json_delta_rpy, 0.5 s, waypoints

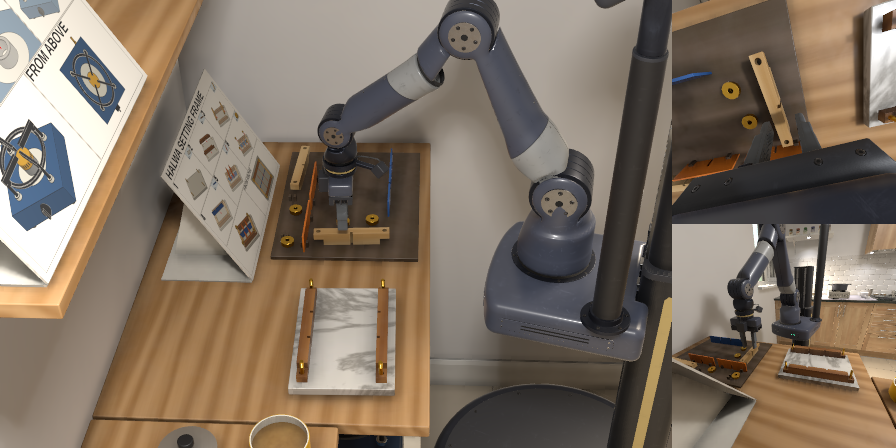R 491 35 932, 0 0 -100, -31 95 0, 34. Base. Camera -82 1519 2138, 29 -74 -61, -94 -34 -4

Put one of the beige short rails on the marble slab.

{"arm": {"position": {"x": 1.2, "y": -9.4, "z": -9.2}, "rotation": {"roll": -0.2, "pitch": -0.1, "yaw": -0.1}}, "base": {"forward": 0.1, "left": -0.1, "turn_left": 0.0}}
